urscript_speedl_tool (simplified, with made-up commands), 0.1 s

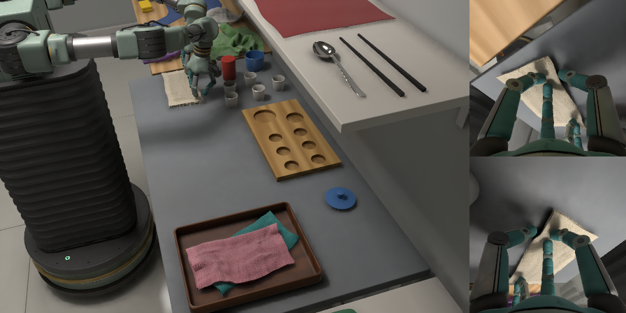R -192 873 1400, -22 97 -6, -94 -23 -25, 19, tips 0 -29 147, 11 6 147, -10 6 147. L -233 871 1558, -22 97 -6, 94 23 25, 19, tips 0 28 147, 10 -6 147, -10 -6 147. Base. Camera 899, -4 65 76, 100 6 0

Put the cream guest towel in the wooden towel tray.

right: speedl(in_tool([0.000, 0.014, -0.061, 0.00, 0.00, 0.00]), a=5)
right: rq_move(221)
right: set_thumb([0.000, 0.000, 0.000])
right: set_index([0.000, 0.000, 0.000])
right: set_middle([0.000, 0.000, 0.000])
left: speedl(in_tool([0.000, -0.014, -0.061, 0.00, 0.00, 0.00]), a=5)
left: rq_move(223)
left: set_thumb([0.000, 0.000, 0.000])
left: set_index([0.000, 0.000, 0.000])
left: set_middle([0.000, 0.000, 0.000])
set_base([0.000, 0.000, 0.00])
